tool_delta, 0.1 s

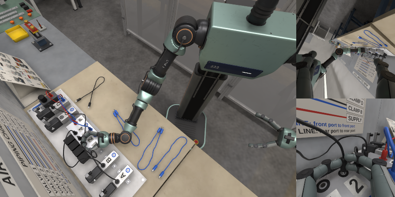R -336 875 240, -99 2 -12, -13 -5 99, 5, tips 0 -16 131, 12 5 133, -12 7 132. L 524 720 258, -83 35 44, -31 36 -88, 126, tips 0 75 145, 12 -74 147, -12 -74 147. Base. Camera 1780, 2 86 51, 100 -2 0

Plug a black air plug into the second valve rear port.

R496500500500500500495t500521485i500482487m500480487 L500500500 B500500500
